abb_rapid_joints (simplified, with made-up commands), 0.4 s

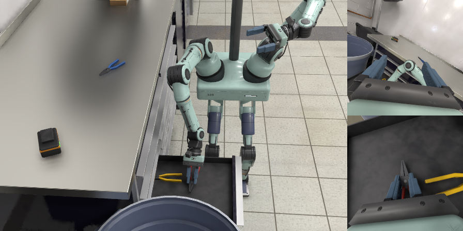R joints 9 63 1 100 16 -37 149, 466 -189 25, 64 -6 -76, -9 -100 0, 23. L joints -38 -30 -23 126 60 46 96, 248 65 653, 38 -92 -7, -89 -38 26, 94. Torso joints 263. Camera 1759 -80 1489, -77 -11 -63, -10 99 -4
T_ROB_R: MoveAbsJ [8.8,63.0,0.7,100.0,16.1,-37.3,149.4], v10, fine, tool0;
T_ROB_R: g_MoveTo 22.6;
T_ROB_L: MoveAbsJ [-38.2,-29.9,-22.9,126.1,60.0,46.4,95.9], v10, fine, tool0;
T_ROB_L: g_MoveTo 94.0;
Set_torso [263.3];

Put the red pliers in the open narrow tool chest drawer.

T_ROB_R: MoveAbsJ [9.4,64.2,1.3,99.1,16.4,-37.9,148.9], v20, fine, tool0;
T_ROB_R: g_MoveTo 41.6;
T_ROB_L: MoveAbsJ [-38.2,-29.9,-22.9,126.1,60.0,46.4,95.8], v10, fine, tool0;
